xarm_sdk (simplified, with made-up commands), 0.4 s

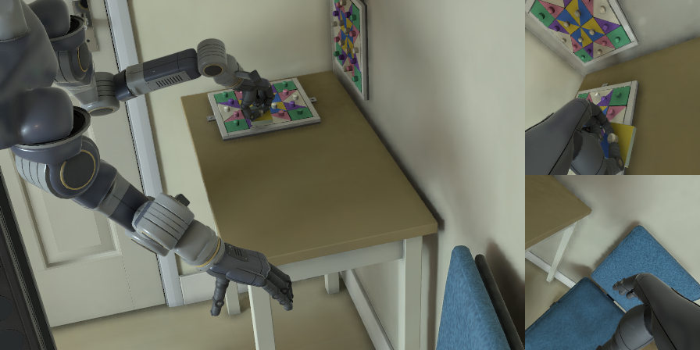R 342 -319 92, 0 0 -100, 100 0 0, 96, tips 15 -12 123, 21 106 124, 4 106 125, -13 107 122, -28 104 102. L 508 392 52, 3 2 -100, -80 -60 -4, 4, tips 18 -33 106, 18 -59 108, 6 -44 70, -10 -41 62, -21 -40 56. Base. Camera 227 -1346 1001, 13 83 -54, 97 -21 -9
right.set_servo_cartesian([342.4, -318.7, 92.1, -179.9, 0.1, 90.0])
right.set_gripper_position(850)
right.move_thumb(14.9, -12.0, 123.1)
right.move_index(21.1, 105.6, 124.2)
right.move_middle(3.9, 106.3, 125.3)
right.move_ring(-12.5, 106.7, 121.6)
right.move_little(-28.1, 104.4, 102.2)
left.set_servo_cartesian([507.7, 392.2, 52.3, -177.8, -0.1, -52.9])
left.set_gripper_position(32)
left.move_thumb(17.5, -32.9, 106.3)
left.move_index(18.2, -58.9, 108.0)
left.move_middle(6.0, -44.1, 69.7)
left.move_ring(-10.0, -41.1, 61.7)
left.move_little(-21.1, -40.2, 55.6)
base.move(0.0, 0.0, 0.0)

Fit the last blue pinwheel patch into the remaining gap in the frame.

right.set_servo_cartesian([342.3, -318.3, 92.1, -179.9, 0.0, 90.0])
left.set_servo_cartesian([507.4, 480.4, 43.4, -177.4, 0.0, -50.7])
left.set_gripper_position(13)
left.move_thumb(17.5, -33.7, 105.6)
left.move_index(18.2, -56.9, 107.1)
left.move_middle(6.0, -44.1, 69.6)
left.move_ring(-10.1, -41.1, 61.6)
left.move_little(-20.7, -40.2, 55.4)
